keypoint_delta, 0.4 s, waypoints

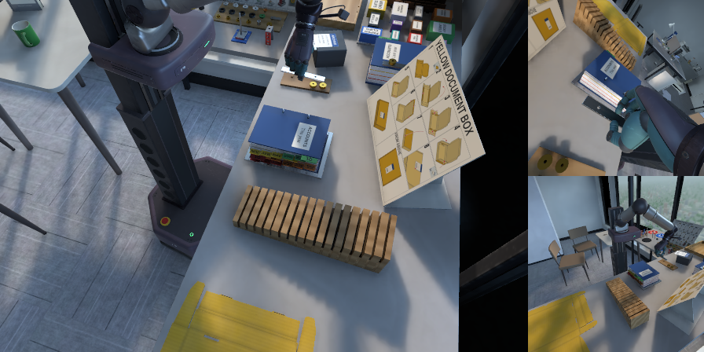R 108 746 852, 0 100 0, -29 0 -96, 7, tips 18 31 107, 18 61 108, 7 45 63, -11 43 56, -22 42 51. Base. Camera 882, -1 84 54, 100 2 0

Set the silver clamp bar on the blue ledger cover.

R482510404496500492501500505t500509495i502490495m500500500r501499501l500500501 B500500500
